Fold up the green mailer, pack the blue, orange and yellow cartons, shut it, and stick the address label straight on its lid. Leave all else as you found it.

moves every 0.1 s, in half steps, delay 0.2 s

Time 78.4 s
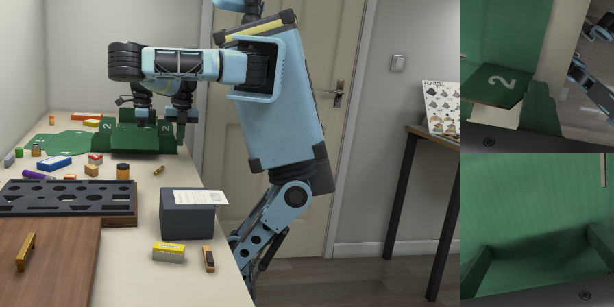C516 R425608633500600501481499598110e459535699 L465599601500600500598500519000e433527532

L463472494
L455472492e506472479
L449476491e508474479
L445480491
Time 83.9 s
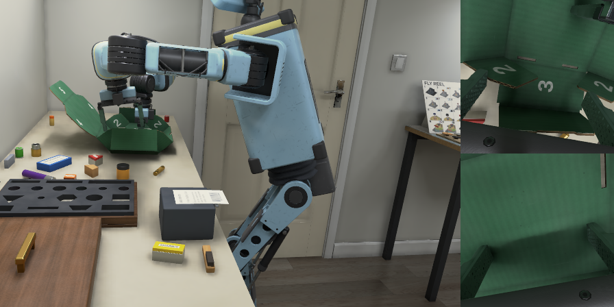C516 R425608633500600501482499598110e459536700 L420587592517598503597483519110e437522519

L543510507502500486500e500508500
L537514506503500484500
L529514507
L523514506500500498500
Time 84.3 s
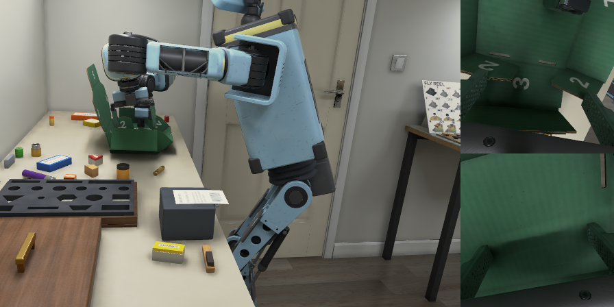C516 R425608633499600501482499598110e459536700 L431588594521598504596479519110e437522518

L514514502497500508500
L504514501496500513500
L496514499498500512500
L486510498499500506490
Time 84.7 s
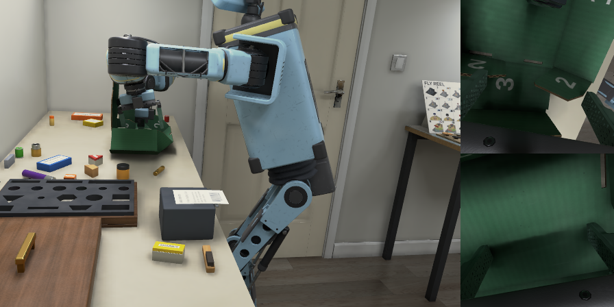C516 R425608633499600501482499598110e459536699 L436590595520598504596480519110e437522518

L480508497
L476510496500500498480
L476512496500500500500
L479514494499500504484
